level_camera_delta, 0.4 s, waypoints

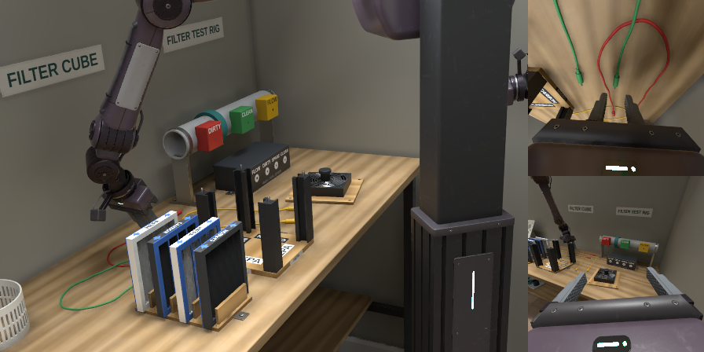R 474 379 1622, -98 7 16, 15 -17 97, 110. L -302 563 1340, 28 87 41, -83 0 56, 32. Base. Camera 1425, -2 33 94, 100 8 0

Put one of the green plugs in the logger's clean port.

R500500500500500500500 L499542493500503500500 B500500500
